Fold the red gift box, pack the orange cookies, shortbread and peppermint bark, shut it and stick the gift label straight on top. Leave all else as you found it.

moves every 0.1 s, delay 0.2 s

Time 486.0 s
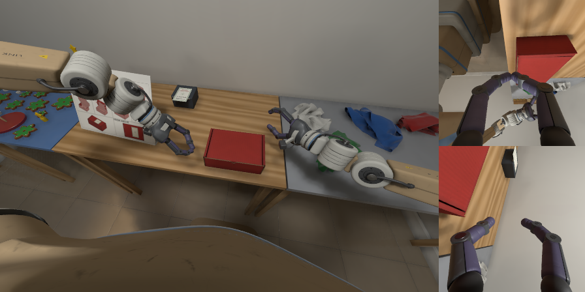C555 R548598351452524585492403523044t500463646i500523647e625565259 L475605321557582490517500599000t500507645i500492645e389523304 E510555

R500498499t500506500i500498500 Lt500499501i500502501
Rt500505498i500490497 Lt500497498i500506497
Rt500505500i500499500 Lt500489494i500517491
Rt500506498i500492497 Lt500482490i500526484
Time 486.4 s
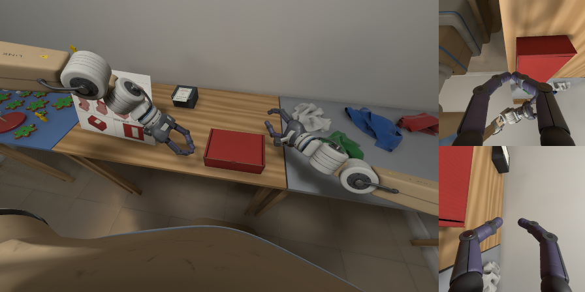C555 R547599352457521588505403525025t500477646i500518647e622569259 L475605321557582490517500599000t500507646i500492647e389523304 E510555

Rt500512497i500486494 L501499500t500489495i500516492
Rt500501501i500504501 Lt500497499i500506498
Lt500500499i500502499
L500499499i500502499
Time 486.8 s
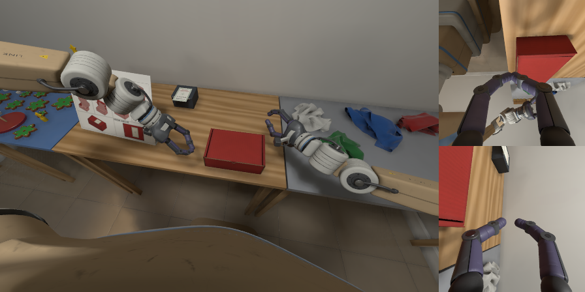C555 R547599352457521588505403525010t500484644i500510644e622569259 L475605321557582490517500599000t500505645i500494645e389523305 E510555

hold
Rt500499500
B501506500
B502515500
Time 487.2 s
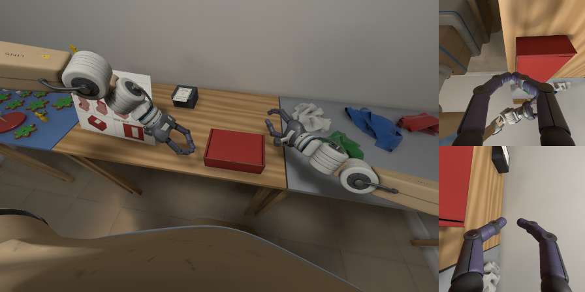C555 R547599352457521588505403525019t500482646i500517646e622569259 L475605321557582490517500599000t500507645i500493646e389523305 E510555

B504527500
B506537500
B507546500
B508554500
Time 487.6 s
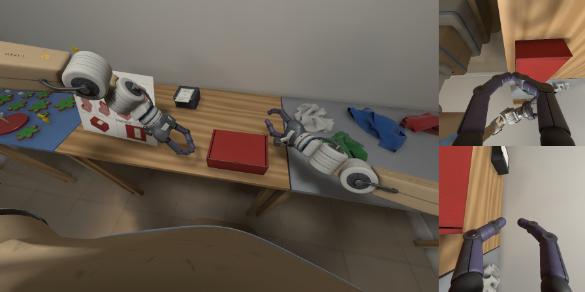C555 R546599352457521588505403525020t500481646i500518646e621569259 L474605321556582490517500599000t500507645i500493646e388523305 E510555

B509562500
B510565500
B510568501
B511571501
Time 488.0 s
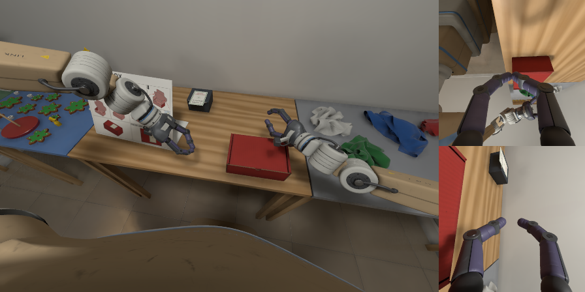C555 R547599352457521588505403525020t500481646i500518646e622569259 L475605321557582490517500599000t500507645i500493646e389523305 E510555

B511571501
B510568500
B509564500
B509559500
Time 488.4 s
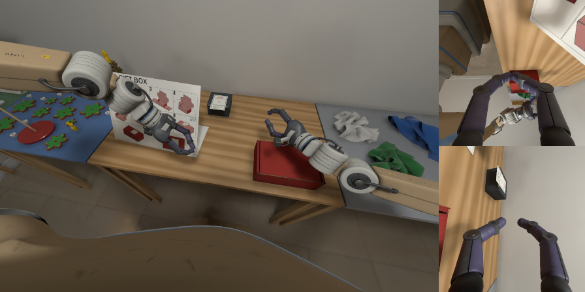C555 R547599352457521588504403525020t500481646i500518646e622569259 L475605321557582490517500599000t500507645i500493646e389523305 E510555

B508551501
B507544501
Li500503499 B505533500
B503523500
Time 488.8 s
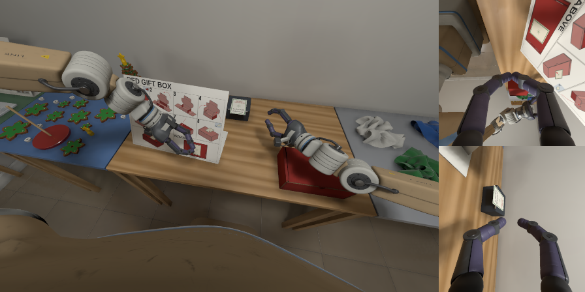C555 R547599352457521588504403525020t500481646i500518646e623569258 L475605321557582490517500599000t500507645i500493646e390523305 E510555

B502512500
hold
hold
hold
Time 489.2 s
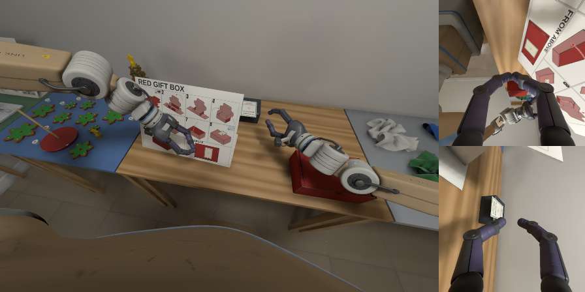C555 R548599351457521588504403525020t500481646i500518646e624569258 L476605321557582490517500599000t500507645i500493646e391523305 E510555

hold
hold
hold
hold
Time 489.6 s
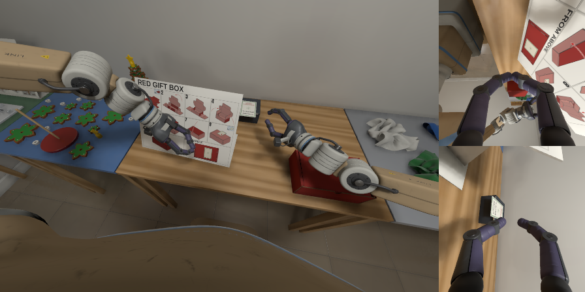C555 R547599352457521588505403525020t500481646i500518646e622569259 L475605321557582490517500599000t500507645i500493646e389523305 E510555

R492509506 Lt500497500
R482520513
R474529519500501500500
R473532521
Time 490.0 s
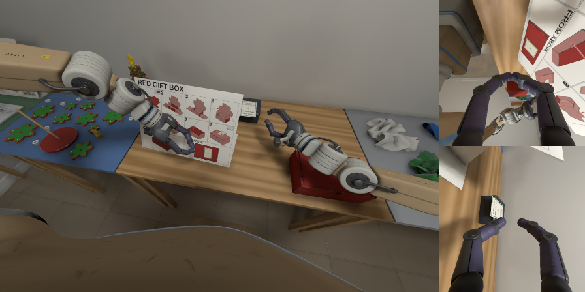C555 R546600353457521588505403525020t500481646i500518646e621570260 L475605321557582490517500599000t500507645i500493646e389523305 E510555

R475535523
R482533522499501500500
R489529519e467511513
R495523516e473507511
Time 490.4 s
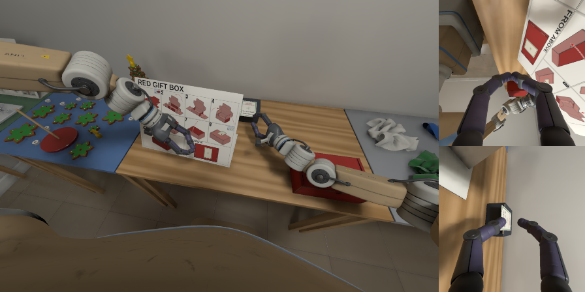C555 R536614362457520588505403525020t500481646i500518646e607579267 L475605321557582490517500599000t500506646i500493646e390523305 E510555

R499514509
hold
R501499499
R501498499
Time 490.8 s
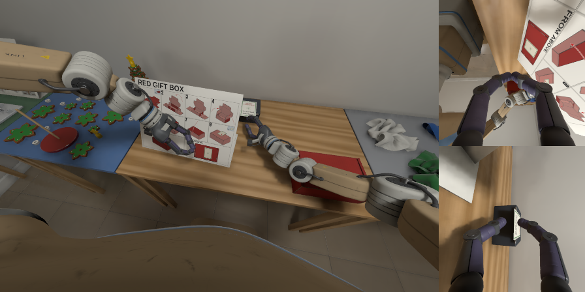C555 R533624369458521588505403525020t500481646i500518646e596583270 L475605321557582490517500599000t500506646i500493646e390523305 E510555

R501498501t500501500i500499500
R503499512
R505499523
R506499525
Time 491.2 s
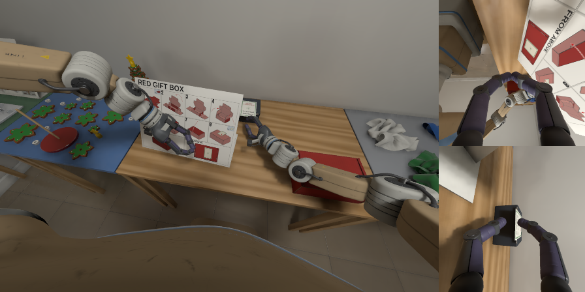C555 R533624369458521588505404526020t500482646i500518646e596583270 L475605321557582490517500599000t500506646i500493646e390523305 E510555

R505499522
R504498512
R502498503
hold
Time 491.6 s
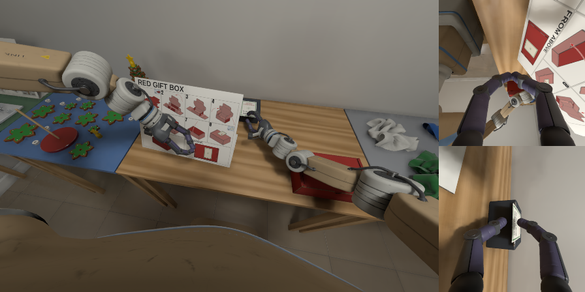C555 R535624379458521588505403526018t500482646i500517646e590582274 L475605321557582490517500599000t500506646i500493646e390523305 E510555

Rt500505500i500495500
hold
Rt500505500
Rt500505500i500495500 Lt500498499
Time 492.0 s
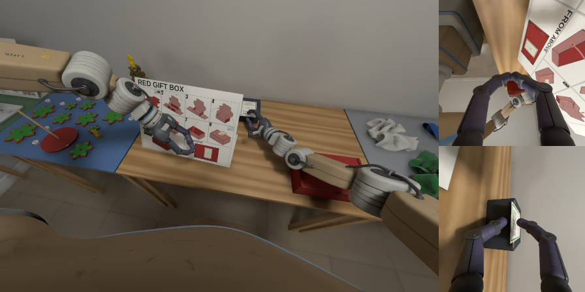C555 R535624380458521588505404526014t500485646i500515647e589581275 L475605321557582490517500599000t500506646i500493646e390523305 E510555

Rt500505500i500495500
Rt500505500i500495500
Rt500505500i500495500
Rt500502500i500497500
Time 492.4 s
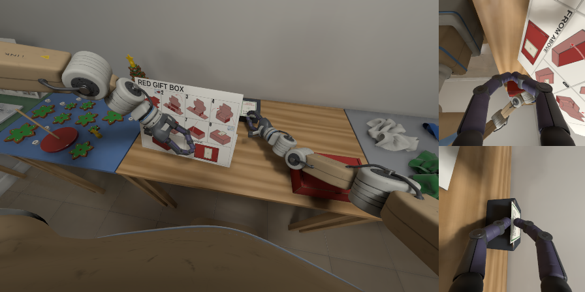C555 R535624380458521588505404526002t500491646i500510647e589581275 L475605321557582490517500599000t500507646i500493646e390523305 E510555

Rt500505498i500493497
Rt500509495i500486493
Rt500513493i500481490
hold
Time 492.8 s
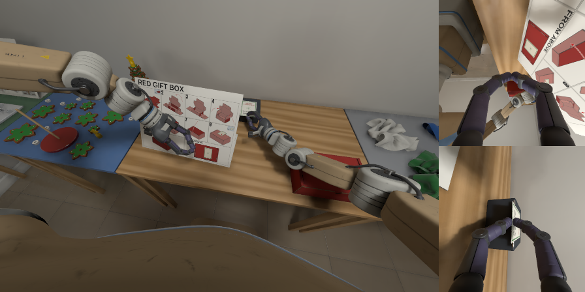C555 R535624380458521588505404526000t500493646i500508647e589582275 L475605321557582490517500599000t500507646i500493646e390523305 E510555

R501498498i500481490
R500494496t500512494
R500488493
R499477489
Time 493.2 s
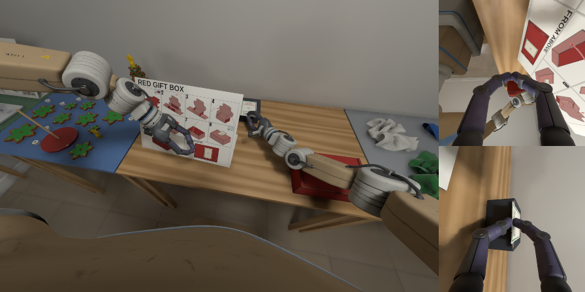C555 R535624380458521588505403526000t500494645i500507646e589581275 L475605321557582490517500599000t500507646i500493646e390523304 E510555

R499467484e525487500
R496466474501500500500e528487496
R493473462
R492481456
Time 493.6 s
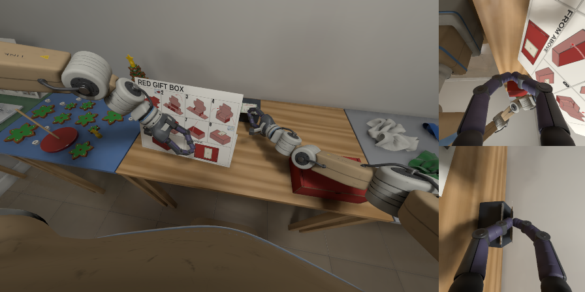C555 R534614376458522588505403526000t500495645i500507646e596578274 L475605321557582490517500599000t500507646i500493646e389523305 E510555

R492485456
R493490463
R495493471e508502492
R498496483
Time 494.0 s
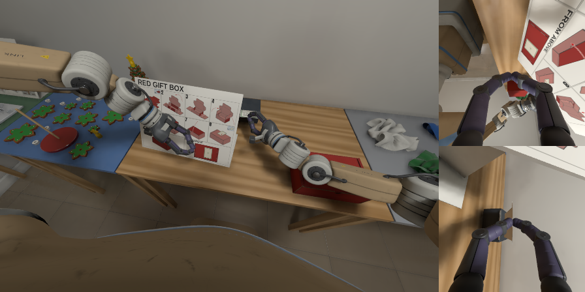C555 R531607359458522588505403526000t500495645i500507646e607577269 L475605321557582490517500599000t500507646i500493646e389523305 E510555

hold
R500498499
hold
hold
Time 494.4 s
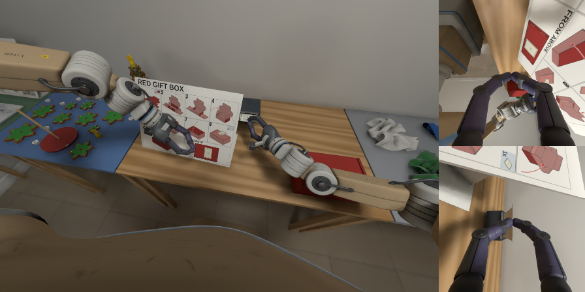C555 R530606353458521588505403526000t500495645i500507646e609578266 L475605321557582490517500599000t500507646i500493646e389523305 E510555

B499495500
B498486500
R502499498 B496474500
B495464500
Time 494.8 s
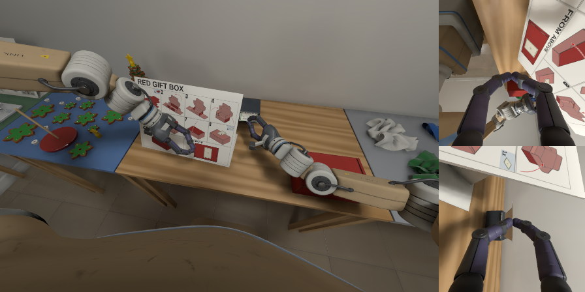C555 R530606353458521588505403525000t500495645i500507646e609578266 L475605321557582490517500599000t500507646i500493646e390523305 E510555

B493455499
B492447499
B490439499
B490433499
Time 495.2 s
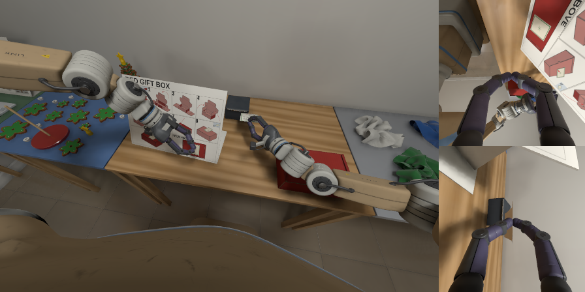C555 R530606353458521588505403525000t500495645i500507646e607578267 L476605321557582490517500599000t500507646i500493646e388523306 E510555

B490432499
B490431499
Lt500499499 B489430499
B489432499
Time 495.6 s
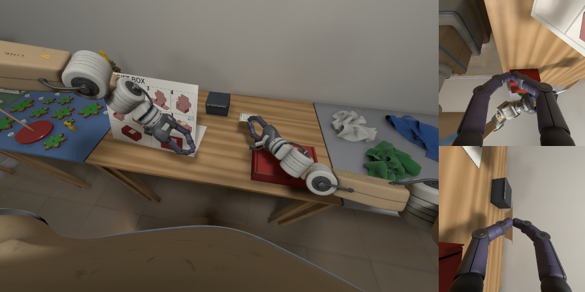C555 R530606353458521588505403525000t500495645i500507646e605578267 L475605321557582490517500599000t500507646i500493646e386523306 E510555

B490437499
Lt500498499 B491442499
B493450499
B494459500
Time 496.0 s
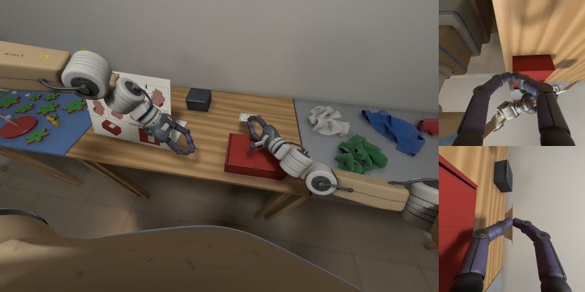C555 R530606353458521588505403525000t500495645i500507646e605578268 L475604321557582490517500599000t500507645i500493646e386523306 E510555

B495468500
B496479500
B498490500
hold
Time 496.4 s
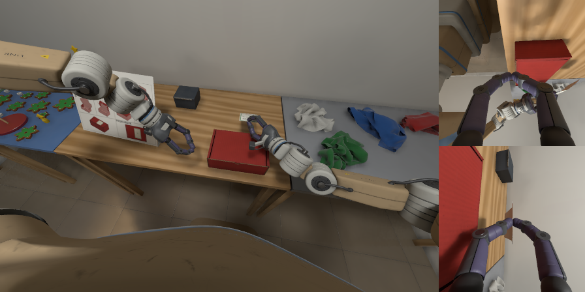C555 R530606353458521588505403525000t500495645i500507646e607578267 L475605321557582490517500599000t500507645i500493646e387523305 E510555

hold
hold
hold
R495497479498500500500
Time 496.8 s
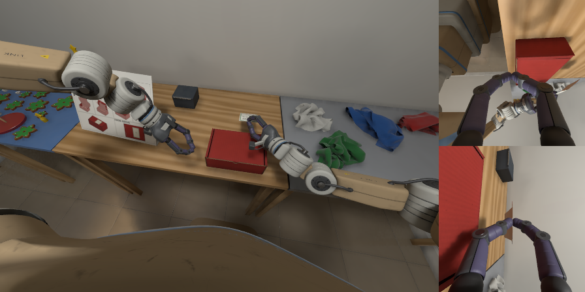C555 R530606353458521588505403525000t500495645i500507646e609578266 L475605321557582490517500599000t500507645i500493646e390523305 E510555

R489497459497500501500 Lt500497499
R485496445496500501500e501514484
R484498444496500501500e496518484 L501499501
R486504455496500501500 L507499516
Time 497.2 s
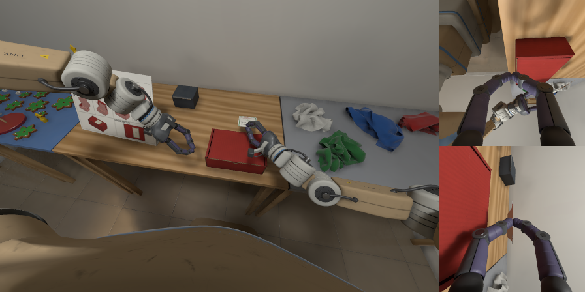C555 R527606343458524588505404528000t500495645i500507646e610580263 L475605321557582490517500599000t500507645i500493646e389523305 E510555

R490511468497500501500 L515498532
R495515482497500501500 L522497546
R498515490496500501500 L527498550t500498499
R499513494494500501500 L536500544
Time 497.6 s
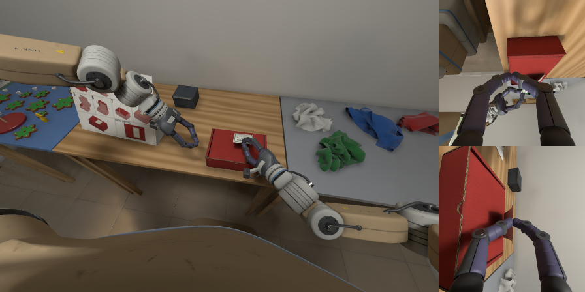C555 R522608327457528586506406534000t500495645i500507646e608587257 L479604330557582490517500599000t500507645i500493646e394523308 E510555

R499511494491500502500 L547502531501499501500
R500510495489500502500 L556504511
R500509496488500502500 L559506496e551508509
R500506498488500502500 L558511487e545510507
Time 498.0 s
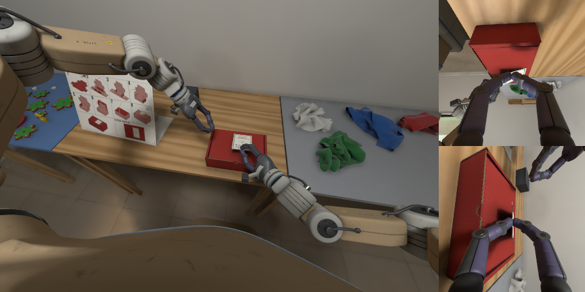C555 R521614324457536583508410543000t500495645i500507646e607588256 L495605346556582489517501599000t500507645i500493646e413525316 E510555

R500502500488499502500 L553515486e544513504
R500500500490499502500 L541521487
R500500500492500501500 L527525488
R500499500495500500500 L512521492
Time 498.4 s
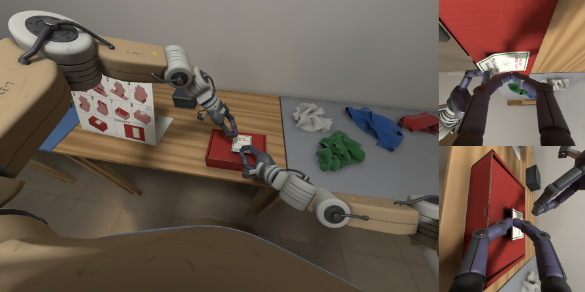C555 R521617324455547576511419557000t500495645i500507646e610582260 L517611342556582490517501599000t500507645i500493646e432529318 E510555

L503516494
L499513497
L499511498
R499499498 L499509499
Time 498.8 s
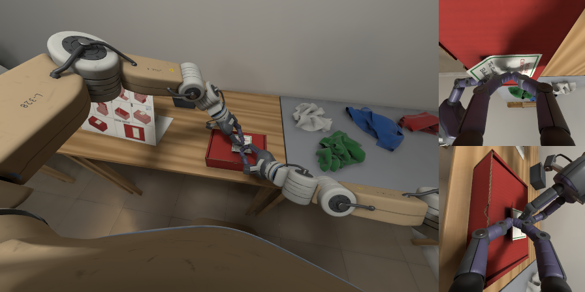C555 R521617324455551573511422562000t500495645i500507646e612579262 L522619339556582490517500599000t500507645i500493646e439536318 E510555

R499499498 L499511499t500492496i500513494
Re500497503 Lt500485492i500523488
Lt500483491i500527485
Lt500483492i500526486
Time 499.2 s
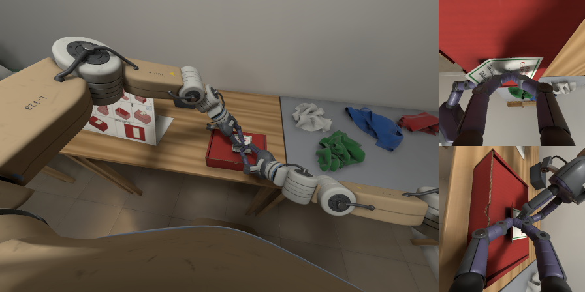C555 R522618325455551573511422562000t500495645i500507646e612579263 L523621340557582491517499599000t500505644i500493645e439538319 E510555

hold
Rt500508496i500485493 Lt500483492i500527486
R499496499t500503499i500495498
R499495498t500499500i500501500
R499494496t500497500i500503500
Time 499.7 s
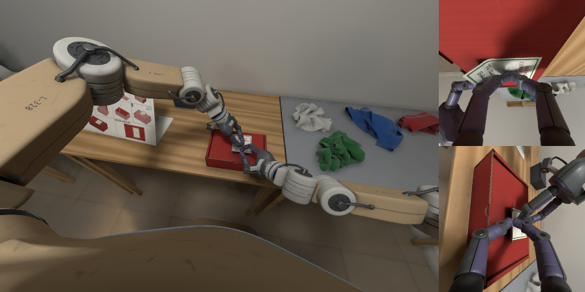C555 R522618325455551573511422562000t500495645i500507646e612578263 L523621340557582491516499599000t500504644i500493645e439538319 E510555

R498495493t500495500i500505500
R497496489t500491499i500508500
R496497484t500493498
R495496481t500495498
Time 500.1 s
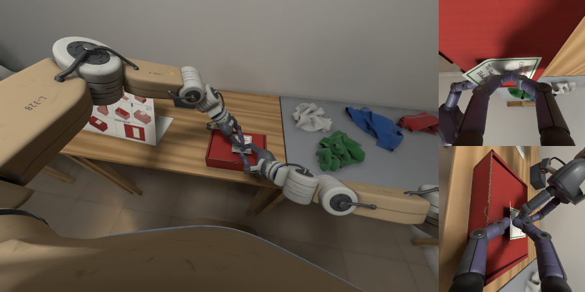C555 R522617324456552573511422562003t500489647i500509646e612578263 L523621340557582491517499599000t500504644i500493645e439538318 E510555

R495496479500498501500t500498498 Lt500487494i500524489
R498493479500491501500i500501500 Lt500490495i500521491
R503491482499485501500t500502498 Lt500490495i500522490
R506495492499488500500t500502500 Lt500488494i500523489
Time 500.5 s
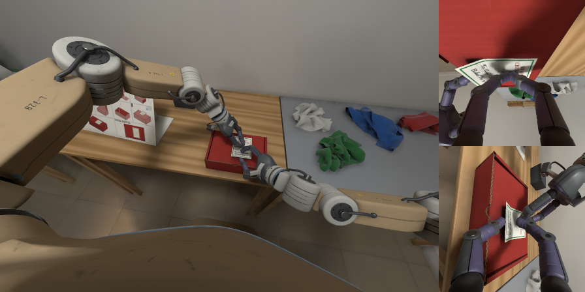C555 R521617320456551574511422561018t500480647i500515646e612580260 L523621339557581490517500599000t500502644i500492645e439538318 E510555

R503499497499494500500t500503501 Li500524488
Lt500487493i500526487
Lt500486493
Lt500485492i500528486
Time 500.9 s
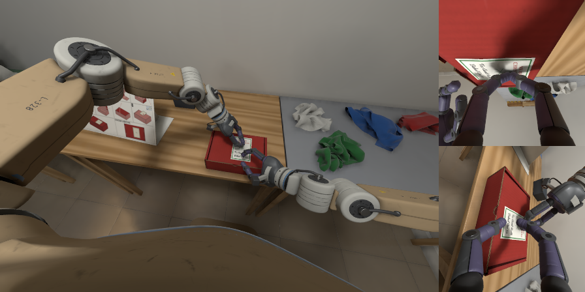C555 R522615316445551566503422563016t500482645i500515646e618574260 L523621340557581490517500599000t500502644i500492645e439538319 E510555

Li500528485
R500499501
hold
hold
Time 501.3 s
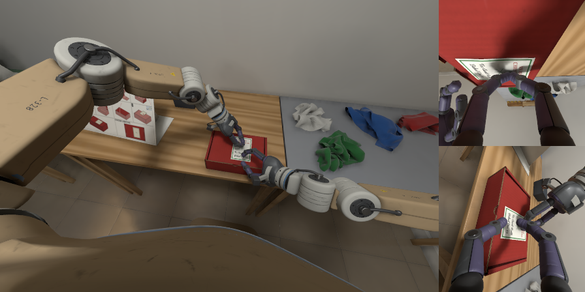C555 R522615316445551566502422563015t500484646i500515646e619573260 L523621340557581490517500599000t500502644i500492645e439538319 E510555

R499499500
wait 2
L499507503500501501500
L501504506
L502503510501501501500
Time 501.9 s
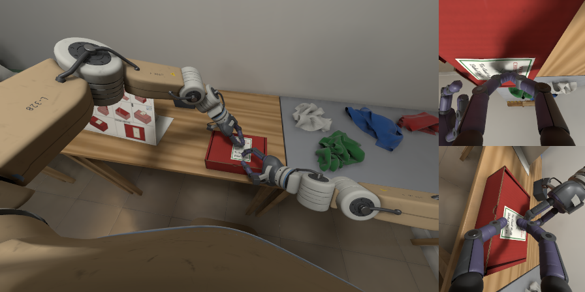C555 R522615316445551566502422563015t500484646i500515646e619573260 L523621340557581490517500599000t500502644i500492645e440538319 E510555

L502503511
L500503509
L499503506
L499503504
